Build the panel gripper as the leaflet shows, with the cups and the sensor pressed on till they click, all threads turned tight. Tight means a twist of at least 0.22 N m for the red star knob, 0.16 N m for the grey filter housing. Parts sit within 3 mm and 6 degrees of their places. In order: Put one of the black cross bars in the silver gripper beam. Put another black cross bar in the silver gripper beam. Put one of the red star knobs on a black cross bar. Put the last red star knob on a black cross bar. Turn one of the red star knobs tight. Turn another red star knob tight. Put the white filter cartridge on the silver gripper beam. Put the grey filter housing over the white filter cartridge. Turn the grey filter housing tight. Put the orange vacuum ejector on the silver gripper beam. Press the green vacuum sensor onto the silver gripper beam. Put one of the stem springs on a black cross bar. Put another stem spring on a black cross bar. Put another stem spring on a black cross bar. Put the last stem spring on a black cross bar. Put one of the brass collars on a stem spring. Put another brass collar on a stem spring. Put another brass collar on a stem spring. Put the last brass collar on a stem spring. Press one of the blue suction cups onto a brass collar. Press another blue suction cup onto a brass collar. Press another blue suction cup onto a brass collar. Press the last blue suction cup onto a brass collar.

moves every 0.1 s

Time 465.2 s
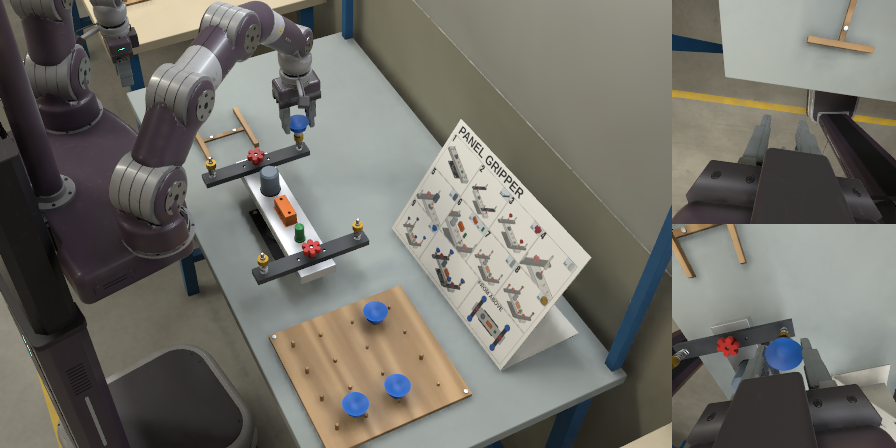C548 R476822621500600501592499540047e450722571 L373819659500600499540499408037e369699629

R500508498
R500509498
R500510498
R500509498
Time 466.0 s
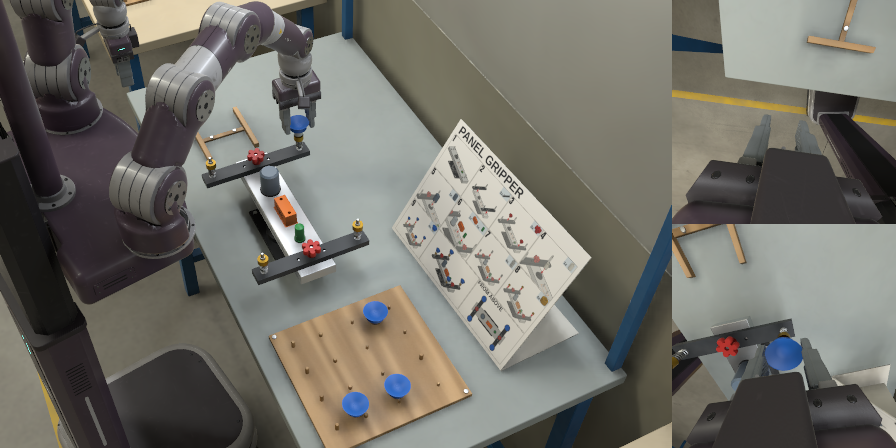C548 R476822621501600501592499540047e450722571 L373819659500600499540499408037e369699629

hold
hold
R500497499
hold
hold
R500499499500500500500
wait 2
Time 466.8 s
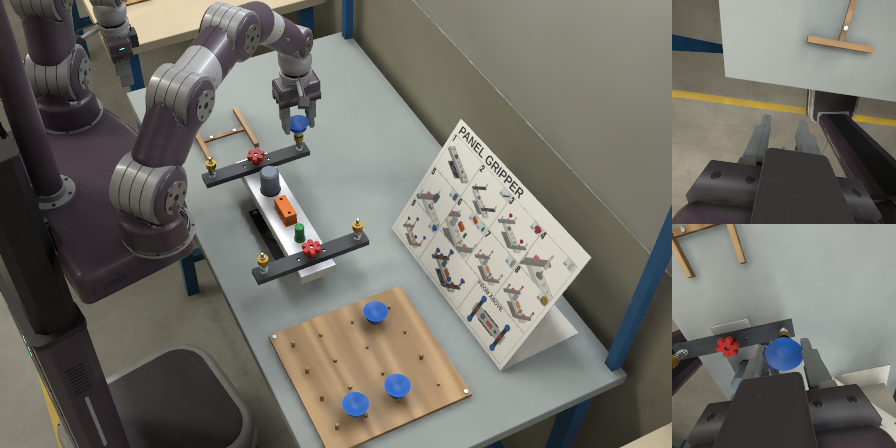C548 R476822621501600501592499540047e450722571 L373819659500600499540499408037e369699629

hold
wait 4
R500499499500500500514
hold
hold
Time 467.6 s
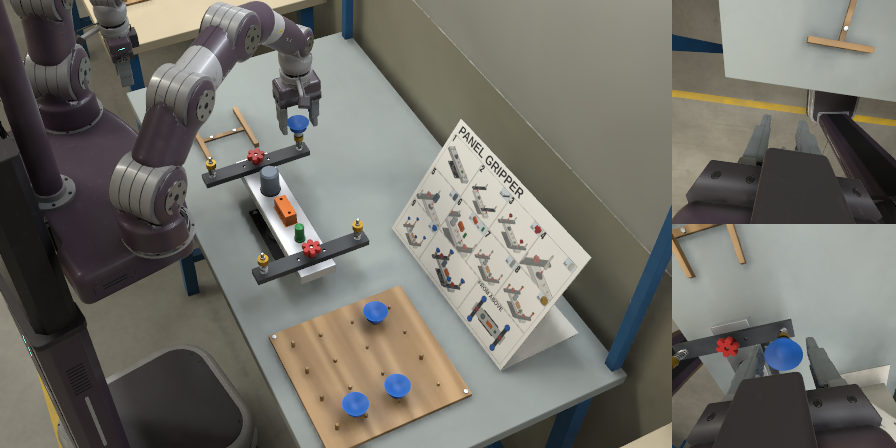C548 R476822621500600501592499540061e450722571 L373819659500600499540499408037e369699629

hold
R499498498
R499491498500500501500
R499484497500501501500
R501479492500507501500
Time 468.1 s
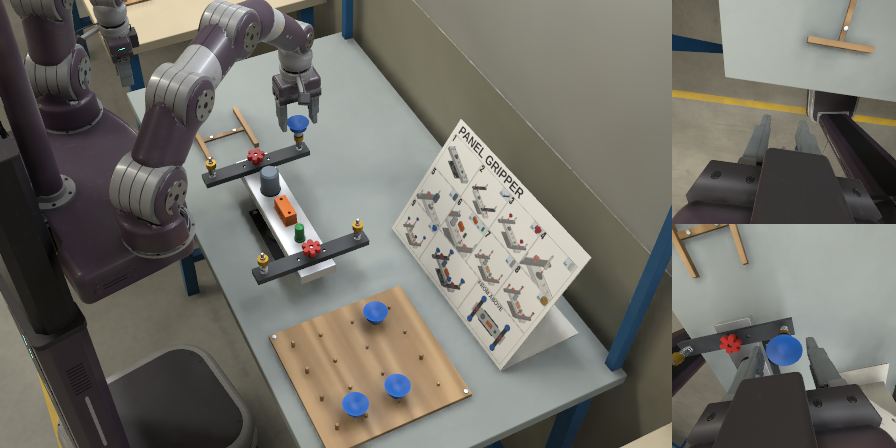C548 R475818621500600501592500539061e450719570 L373819659500600499540499408037e369699629

R502478485500513501500
R504483474500516501500
R505491464500517500503
R507500457500518500500
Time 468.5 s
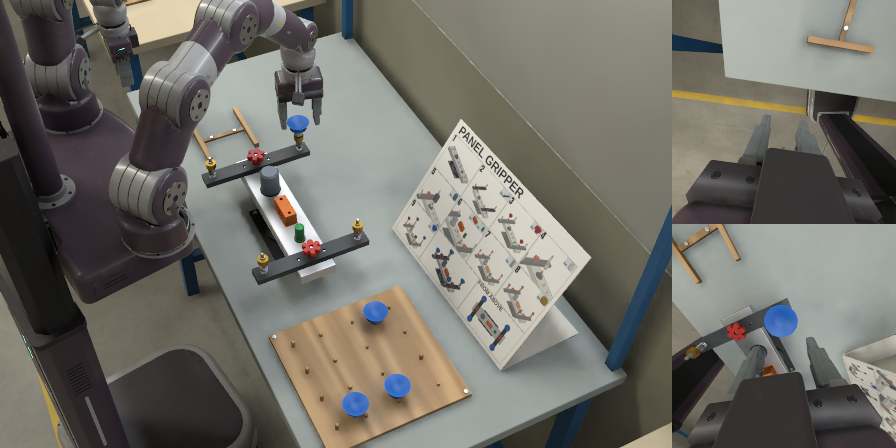C548 R477812611499600501598501518064e450710563 L373819659500600499540499408037e369699629

R508505453499518500500
R509508450499518500500
R509510449499518500500
R510511450499518500500
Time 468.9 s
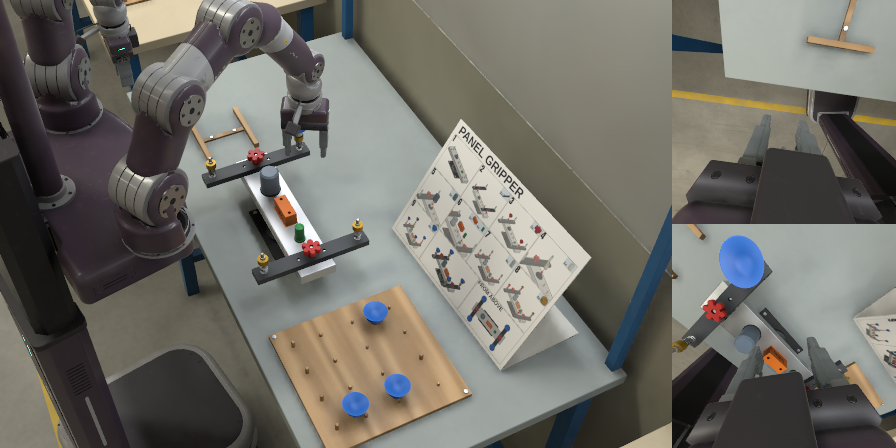C548 R481815590499600501600501490064e453705553 L373819659500600499540499408037e369699629

R512511450500518500500
R514511450500518500500
R516511451499518500500
R517511451499518500500
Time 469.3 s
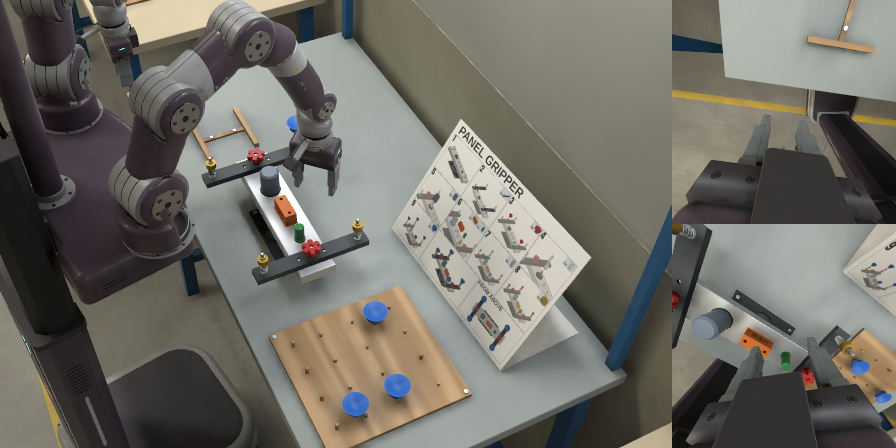C548 R487820569499600502593501464064e459703544 L373819659500600499540499408037e369699629

R518511452499518500500
R519512452499518500500
R521511453499518499500
R522511453499518499500
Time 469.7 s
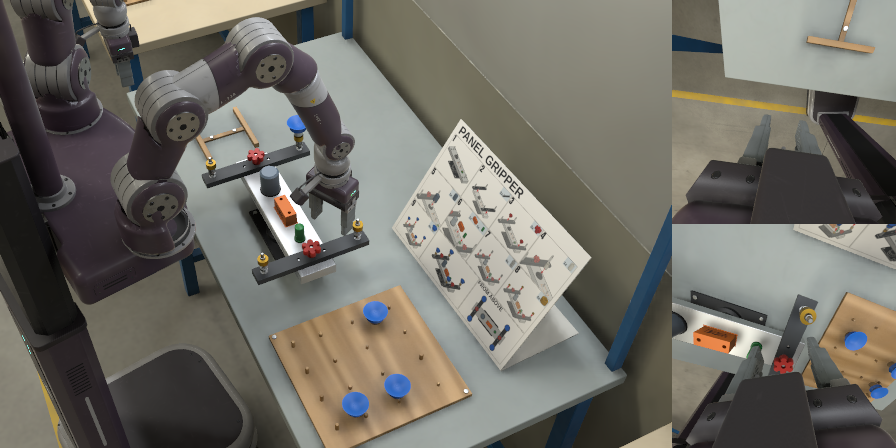C548 R496825549499600502580502440064e467705533 L373819659500600499540499408037e369699629

R523511454499518500500
R525511455499518500500
R526513456499518499500
R526516457499518499500
